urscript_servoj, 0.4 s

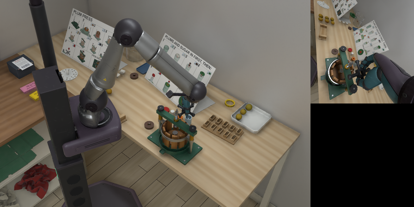R joints 28 26 -3 107 44 62 -124, 446 -100 272, 0 0 -100, 40 92 0, 33, tips 15 22 124, 23 69 125, 6 70 125, -10 43 56, -22 42 51. Torso joints 747. Base. Camera -184 -1083 1391, 32 66 -68, 90 -43 1
servoj([0.4914, 0.4545, -0.0541, 1.8616, 0.7705, 1.0760, -2.1724])
rq_move(168)
set_thumb([0.015, 0.022, 0.124])
set_index([0.023, 0.069, 0.125])
set_middle([0.006, 0.070, 0.125])
set_ring([-0.010, 0.043, 0.056])
set_little([-0.022, 0.042, 0.051])
set_torso([0.747])
set_base([0.000, 0.000, 0.0000])

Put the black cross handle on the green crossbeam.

servoj([0.4438, 0.3681, -0.0175, 1.9971, 0.8053, 0.9926, -2.1511])
rq_move(208)
set_thumb([0.016, 0.038, 0.120])
set_index([0.023, 0.062, 0.123])
set_middle([0.006, 0.062, 0.122])
set_ring([-0.010, 0.042, 0.056])
set_little([-0.021, 0.041, 0.051])
set_base([0.000, 0.000, -0.0005])
